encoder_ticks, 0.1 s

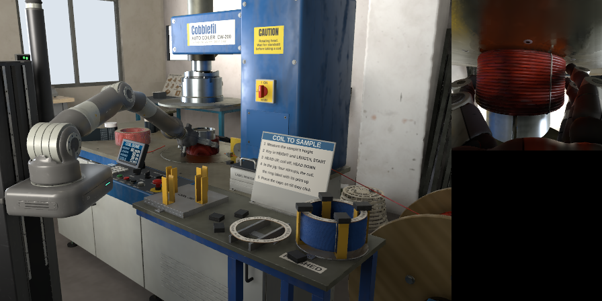R joints -86 70 -16 53 -4 -4 -67, 275 950 46, 26 85 -46, -96 29 0, 152, tips 0 -102 165, 30 84 178, 0 85 178, -30 108 170. Torso joints 665. Base. Camera 718 -1053 496, -15 96 -23, 99 15 -1
1067,2848,1863,2649,1999,1997,1290,152,0,-102,165,30,84,178,0,85,178,-30,108,170,665,0,0,2048

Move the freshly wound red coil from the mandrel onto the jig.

1045,2863,1857,2618,2001,2011,1291,149,0,-53,176,30,79,178,0,79,179,-30,108,170,665,0,0,2048
